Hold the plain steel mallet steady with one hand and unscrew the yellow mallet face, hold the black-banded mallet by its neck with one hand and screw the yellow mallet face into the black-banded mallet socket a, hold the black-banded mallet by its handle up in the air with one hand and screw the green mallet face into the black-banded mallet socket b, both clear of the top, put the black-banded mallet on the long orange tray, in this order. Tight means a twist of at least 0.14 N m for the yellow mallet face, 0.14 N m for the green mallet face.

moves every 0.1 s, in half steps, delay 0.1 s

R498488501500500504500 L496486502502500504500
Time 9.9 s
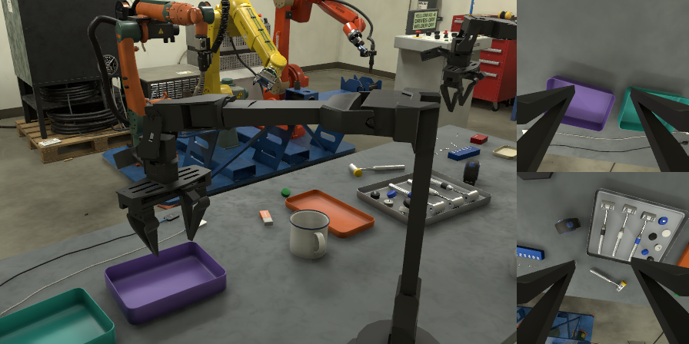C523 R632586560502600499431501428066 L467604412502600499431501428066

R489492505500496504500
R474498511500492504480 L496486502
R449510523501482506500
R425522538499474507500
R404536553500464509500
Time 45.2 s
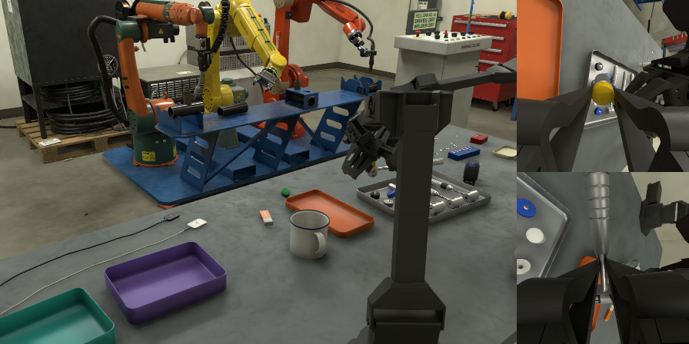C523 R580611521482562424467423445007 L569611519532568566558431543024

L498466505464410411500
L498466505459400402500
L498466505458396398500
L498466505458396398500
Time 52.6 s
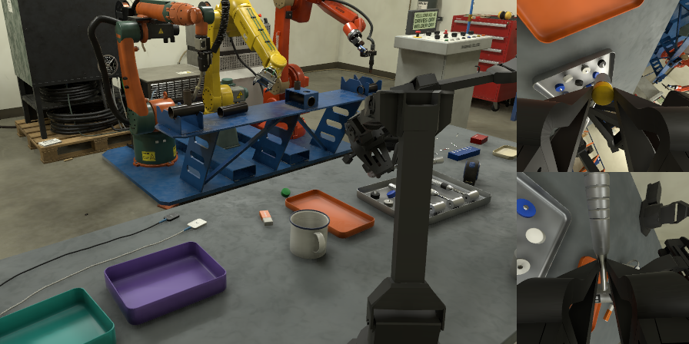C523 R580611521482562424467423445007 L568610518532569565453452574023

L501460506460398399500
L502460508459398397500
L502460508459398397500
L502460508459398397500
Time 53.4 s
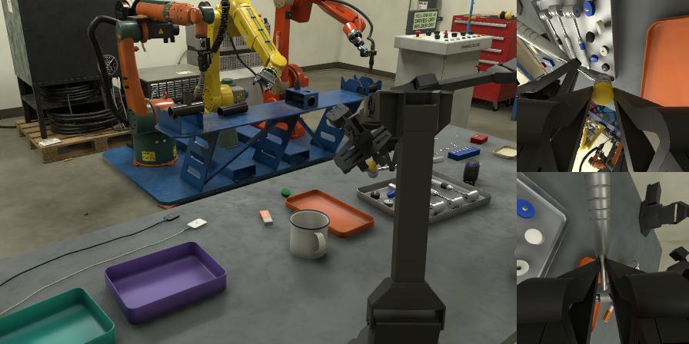C523 R580611520482562424467423445007 L568610518532569564428562469023

L504462509461396396500
L506462508460396395500
L505462506459396395500
L505462506459396395500
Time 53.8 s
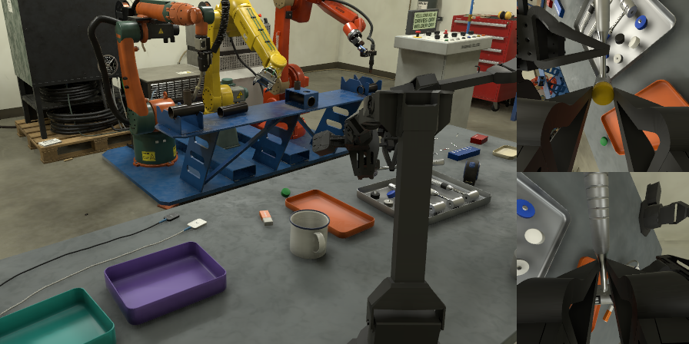C523 R580611520482562424467423445007 L568610518533569565492570430023

L505464506459396397500
L505464506459396397500
L504464507459396397500
L503464505459396397500
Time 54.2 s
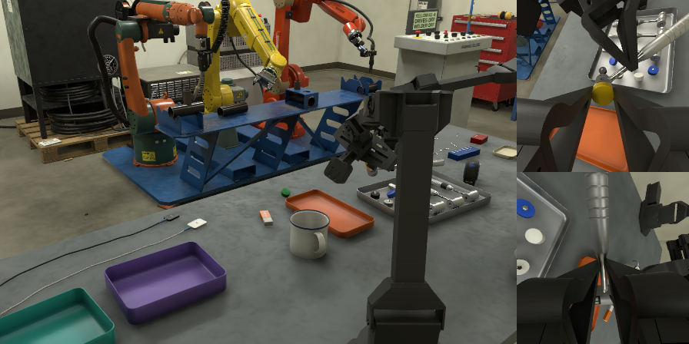C523 R580611520482562424467423445007 L568610518533568565575523438024

L503464505459396397500
L502464504462402403513
L502464504477430431500
L504464503490462462500
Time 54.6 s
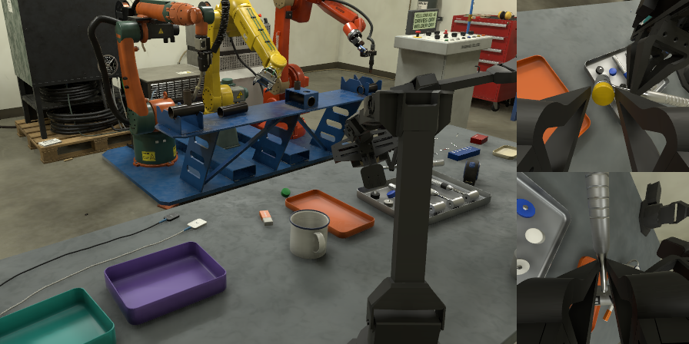C523 R580611521482562424467423445007 L568610519532568566592462494032

hold
L504466500507502501500
L505466502522532531500
L504466503540566565500
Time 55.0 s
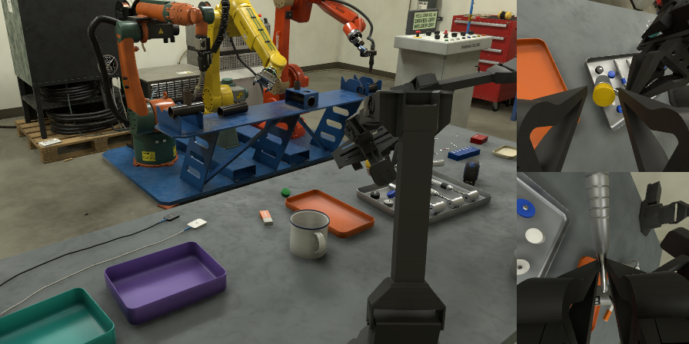C523 R580611521482562424467423445007 L568610519532568566589454504037

L504464503551590588500
L505466502556600597500
L504466503558602601500
L503466501556602602500
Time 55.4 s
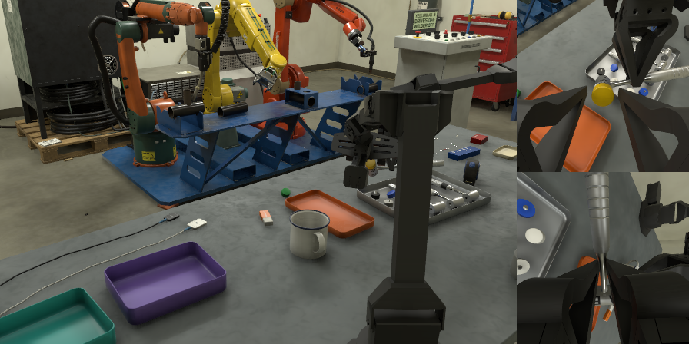C523 R580611521482562424467423445007 L568609519533568566587505451037

L501468502556602602500
L501468502556602602500
L501466502557604604500
L502466504558604601500
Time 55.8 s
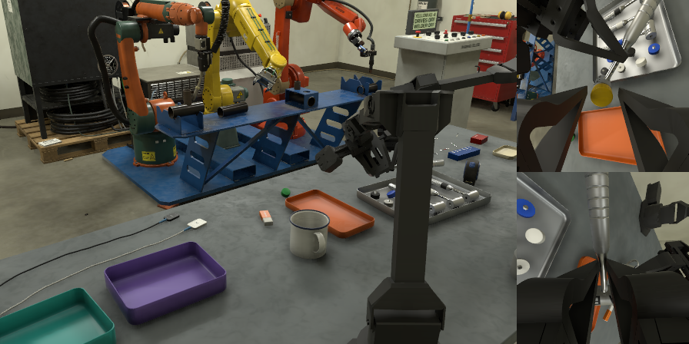C523 R580611521482562424467423445007 L568610518533568566526560424037

L500466504558604601500
L500464504558602601500
L498464505558602601500
L497464508558602603500
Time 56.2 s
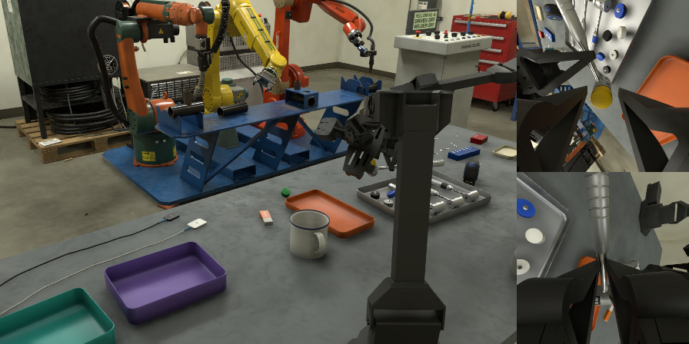C523 R580611521482562424467423445007 L569610518534568565446570454037

L499464507558602603500
L499462507558602603500
L499462507558602603500
L501462506558604603500
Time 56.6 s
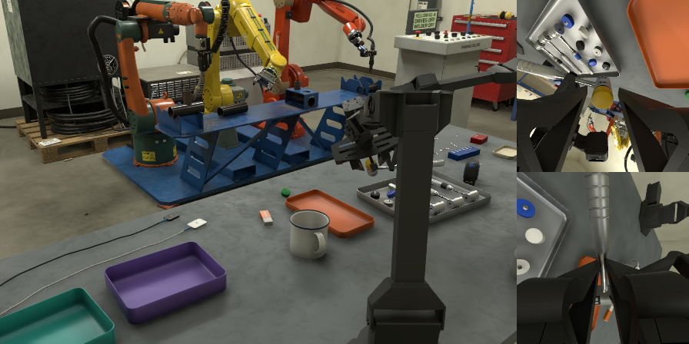C523 R580611521482562424467423445007 L568610518533569565407536509037

L504462507558604603500
L504462507558604603500
L504462507558604603500
L504460507558604603500
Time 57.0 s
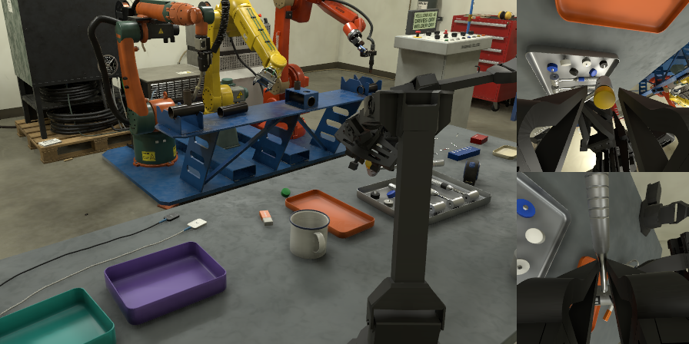C523 R580611521482562424467423445007 L568610518532569565436466569037

L504460507558604601500
L504460507559604600500
L504460507559604600500
L504460507557598595500
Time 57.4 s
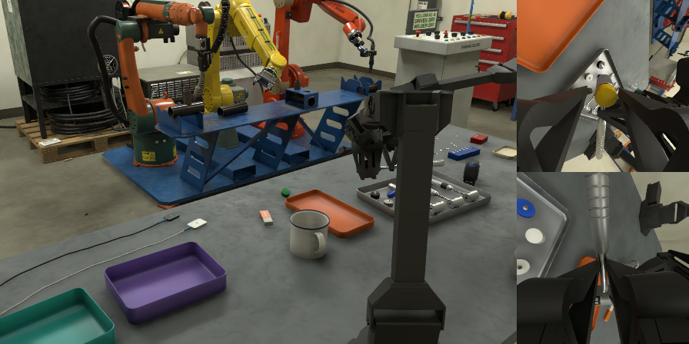C523 R580611521482562424467423445007 L568610518532569565514429569037

L502462508543568568500
L501464506528536537500
hold
hold
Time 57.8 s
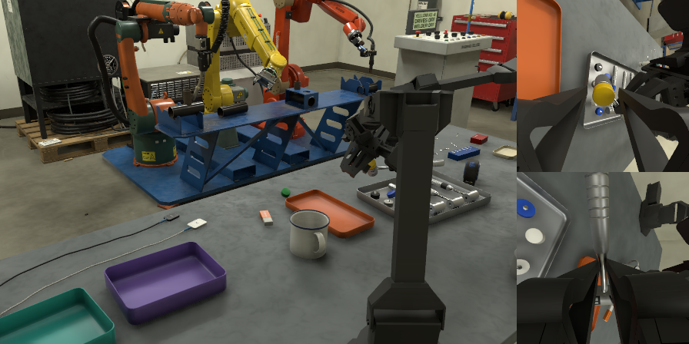C523 R580611521482562424467423445007 L568610519532568566560432541037

L507466505507502501500
L510468506506502499463
L511468508
hold
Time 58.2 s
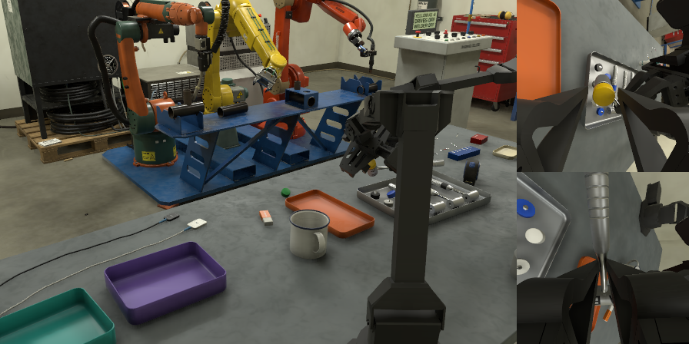C523 R580611521482562424467423445007 L568610519532568566562433540035

L507468510
L507468510504494496500
L504466509492466466500
L502462508477434436500
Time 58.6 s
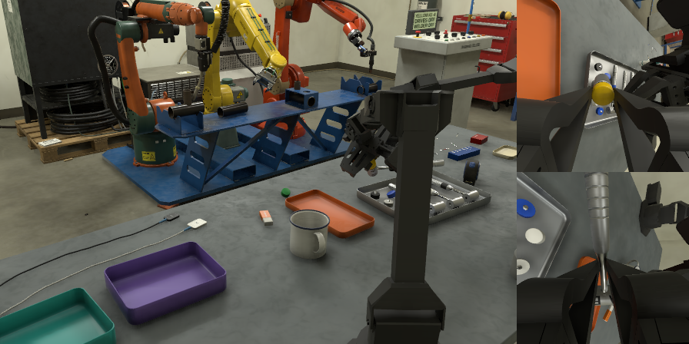C523 R580611520482562424467423445007 L568609518532569565560432542023

L501462506467410412500
L501462506461400401500
L501462506460398399500
L501462506459396397500
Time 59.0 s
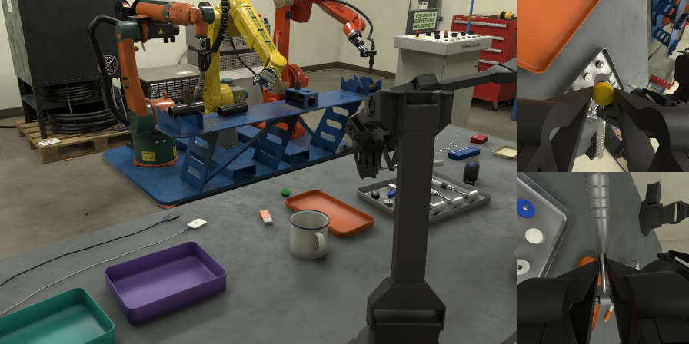C523 R580611520482562424467423445007 L568609518532569565495432573023

L501462506459396397500
L501462506459398397500
L501462506458398398500
L501462506457398396500
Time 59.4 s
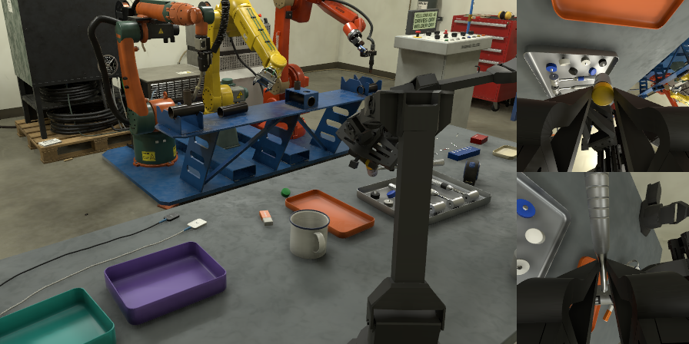C523 R580611520482562424467423445007 L568610518532569565424478561023

L501462506459396395500
L501462506459396397500
L502464508459396397500
L502464508459396395500
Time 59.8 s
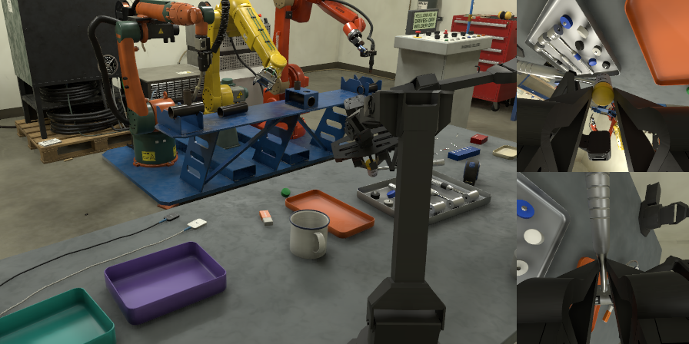C523 R580611520482562423468423445007 L568609518532569564408540503023

L502464508459396395500
L504464507459396395500
L504464507459394395500
L504464507459394395500
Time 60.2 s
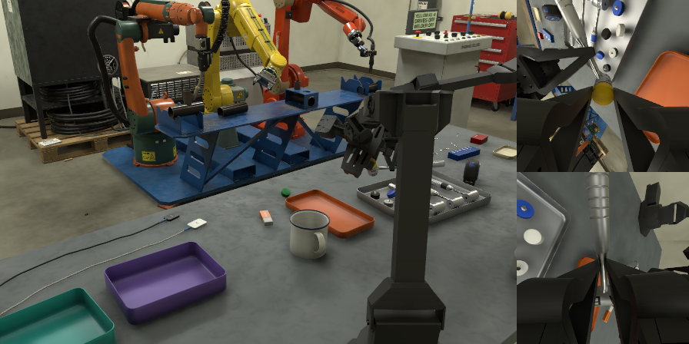C523 R580611520482562423467423445007 L568609518533569565461572443023

L504464507459394395500
L503464505459396395500
L503464505459396395500
L503464505459396395500
